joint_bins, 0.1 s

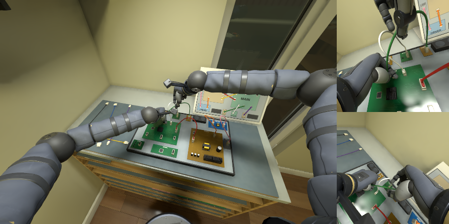R joints 98 37 -106 100 62 -53 74, 606 -99 193, -2 17 -99, 100 7 0, 12, tips 15 27 124, 15 66 126, 7 43 74, -10 40 66, -21 39 59. L joints 64 18 -85 84 31 -56 78, 608 -44 62, 4 -26 -97, -99 10 -7, 0, tips 8 -55 119, 19 -35 119, 6 -45 66, -10 -42 59, -21 -40 53. Torso joints 792. Base. Camera 129 -9 625, 70 -8 -71, -11 -99 0

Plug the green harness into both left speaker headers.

127 128 128 128 127 128 128 15 128 129 128 128 127 128 128 128 128 128 128 128 128 128 128 128 128 128 128 128 128 128 0 128 128 128 128 128 128 128 128 128 128 128 128 128 128 128 128 128 128 128
